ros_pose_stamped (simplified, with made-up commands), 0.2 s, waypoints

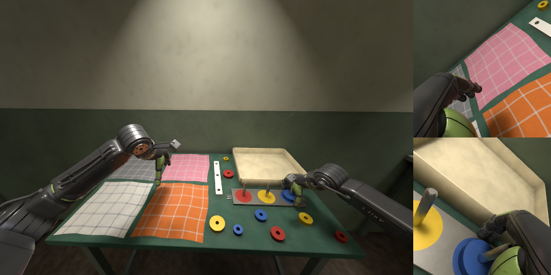R 556 -342 827, 0 0 -100, 100 1 0, 68, tips 15 5 124, 24 88 126, 6 87 125, -10 42 58, -22 40 53. L 534 189 952, 0 0 -100, -100 0 0, 96, tips 15 12 123, 21 -106 124, 4 -106 125, -13 -107 122, -28 -104 102. Base. Camera 114 3 1311, 90 4 -44, 4 -100 0
right_pose: {position: {x: 0.5565, y: -0.3420, z: 0.8266}, orientation: {x: 0.705, y: 0.710, z: 0.002, w: 0.000}}
right_gripper: {position: 0.0675}
right_thumb: {thumb_x: 0.0149, thumb_y: 0.0049, thumb_z: 0.1242}
right_index: {index_x: 0.0241, index_y: 0.0876, index_z: 0.1255}
right_middle: {middle_x: 0.0060, middle_y: 0.0873, middle_z: 0.1252}
right_ring: {ring_x: -0.0101, ring_y: 0.0416, ring_z: 0.0583}
right_little: {little_x: -0.0220, little_y: 0.0404, little_z: 0.0526}
left_pose: {position: {x: 0.5345, y: 0.1893, z: 0.9524}, orientation: {x: 0.708, y: -0.707, z: -0.001, w: 0.001}}
left_gripper: {position: 0.0960}
left_thumb: {thumb_x: 0.0151, thumb_y: 0.0120, thumb_z: 0.1231}
left_index: {index_x: 0.0211, index_y: -0.1057, index_z: 0.1242}
left_middle: {middle_x: 0.0040, middle_y: -0.1062, middle_z: 0.1253}
left_ring: {ring_x: -0.0125, ring_y: -0.1069, ring_z: 0.1215}
left_little: {little_x: -0.0281, little_y: -0.1044, little_z: 0.1022}
base: {forward: 0.0000, left: 0.0000, turn_left: 0.000}

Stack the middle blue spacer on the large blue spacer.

right_pose: {position: {x: 0.5564, y: -0.3426, z: 0.8292}, orientation: {x: 0.705, y: 0.710, z: 0.002, w: 0.000}}
right_gripper: {position: 0.0678}
right_index: {index_x: 0.0241, index_y: 0.0883, index_z: 0.1255}
right_middle: {middle_x: 0.0060, middle_y: 0.0887, middle_z: 0.1252}
right_ring: {ring_x: -0.0101, ring_y: 0.0406, ring_z: 0.0653}
right_little: {little_x: -0.0210, little_y: 0.0394, little_z: 0.0556}
left_pose: {position: {x: 0.5344, y: 0.1892, z: 0.9524}, orientation: {x: 0.708, y: -0.707, z: 0.000, w: 0.000}}
base: {forward: -0.0001, left: 0.0002, turn_left: 0.000}
